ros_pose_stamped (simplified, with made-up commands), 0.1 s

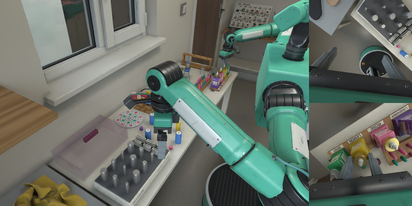R 344 -521 101, 1 2 -100, 49 87 2, 36. L 420 555 315, 1 2 -100, 35 -94 -1, 110. Base. Camera 255 1016 783, 31 -77 -56, -93 -38 0
right_pose: {position: {x: 0.3440, y: -0.5212, z: 0.1007}, orientation: {x: 0.254, y: 0.967, z: 0.009, w: 0.000}}
right_gripper: {position: 0.0364}
left_pose: {position: {x: 0.4197, y: 0.5546, z: 0.3147}, orientation: {x: -0.984, y: -0.176, z: -0.007, w: 0.007}}
left_gripper: {position: 0.1100}
base: {forward: 0.0000, left: 0.0000, turn_left: 0.000}

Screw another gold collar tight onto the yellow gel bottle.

right_pose: {position: {x: 0.3449, y: -0.5211, z: 0.1001}, orientation: {x: 0.021, y: 1.000, z: 0.006, w: 0.004}}
left_pose: {position: {x: 0.4197, y: 0.5547, z: 0.3147}, orientation: {x: -0.984, y: -0.176, z: -0.007, w: 0.007}}
base: {forward: 0.0000, left: -0.0001, turn_left: 0.000}
